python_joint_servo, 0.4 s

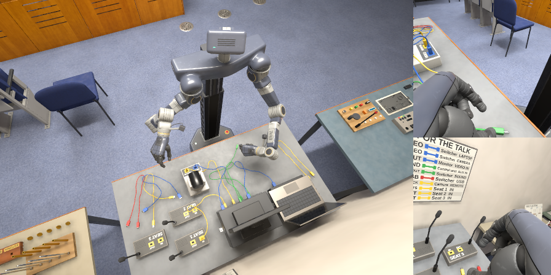R joints 83 63 -35 121 43 -100 47, 410 -470 475, 46 -3 -89, 60 -72 34, 20, tips 15 23 124, 15 71 125, 7 43 74, -10 40 66, -21 39 60. L joints 20 48 -66 60 91 -103 -57, 362 49 140, -58 15 -80, 28 96 -3, 14, tips 15 -27 124, 15 -67 125, 6 -43 74, -10 -40 66, -22 -39 60. Torso joints 709. Base. Camera 796 -407 1477, -40 16 -90, 37 93 0
right.servo_j([1.457, 1.097, -0.616, 2.115, 0.747, -1.742, 0.816])
right.gripper.move(0.020)
right.move_thumb(0.015, 0.023, 0.124)
right.move_index(0.015, 0.071, 0.125)
right.move_middle(0.007, 0.043, 0.074)
right.move_ring(-0.010, 0.040, 0.066)
right.move_little(-0.021, 0.039, 0.060)
left.servo_j([0.341, 0.835, -1.151, 1.048, 1.596, -1.804, -0.989])
left.gripper.move(0.014)
left.move_thumb(0.015, -0.027, 0.124)
left.move_index(0.015, -0.067, 0.125)
left.move_middle(0.006, -0.043, 0.074)
left.move_ring(-0.010, -0.040, 0.066)
left.move_little(-0.022, -0.039, 0.060)
torso.move(0.709)
base.move(0.000, 0.000, 0.000)

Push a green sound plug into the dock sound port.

right.servo_j([1.457, 1.098, -0.615, 2.117, 0.749, -1.745, 0.817])
right.move_thumb(0.014, 0.023, 0.124)
right.move_middle(0.006, 0.044, 0.074)
right.move_ring(-0.010, 0.041, 0.066)
left.servo_j([-0.093, 0.910, -1.190, 0.600, 1.570, -1.808, -1.367])
left.move_thumb(0.014, -0.027, 0.125)
left.move_middle(0.007, -0.044, 0.074)
left.move_little(-0.021, -0.040, 0.059)
